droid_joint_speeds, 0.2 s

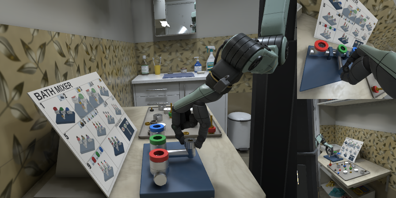R joints 0 20 78 -37 -96 84, 624 -120 84, 1 0 -100, 2 -100 0, 15, tips 20 32 148, 20 79 150, 8 54 76, -14 51 68. Torso joints 753. Base. Camera 1104 140 337, -75 -62 -23, -63 78 -7

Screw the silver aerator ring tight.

[0.00, 0.54, -0.87, 0.11, -0.67, 1.49, 1.00, 0.000, -0.013, 0.005, 0.000, 0.013, 0.005, 0.000, 0.000, 0.000, 0.000, 0.005, -0.005, 0.000, 0.000, 0.000, 0.00]
